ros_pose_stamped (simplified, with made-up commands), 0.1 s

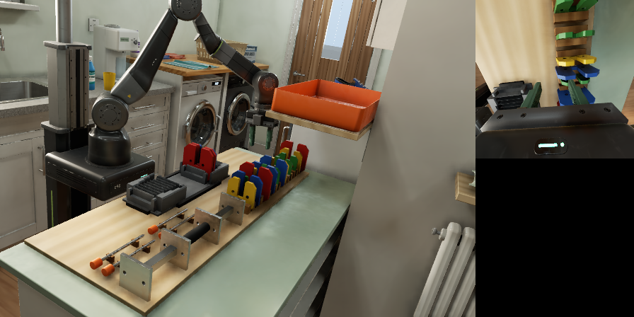R 501 300 155, 8 -1 -100, 100 -1 8, 54. Base. Camera 1011 -914 573, -41 84 -35, 87 48 14
pose: {position: {x: 0.5007, y: 0.2999, z: 0.1547}, orientation: {x: 0.709, y: 0.704, z: 0.027, w: 0.033}}
gripper: {position: 0.0539}
base: {forward: 0.0000, left: 0.0000, turn_left: 0.000}

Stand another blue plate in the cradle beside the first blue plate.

pose: {position: {x: 0.5231, y: 0.3059, z: 0.1467}, orientation: {x: 0.709, y: 0.703, z: 0.035, w: 0.034}}
base: {forward: 0.0000, left: 0.0001, turn_left: 0.000}
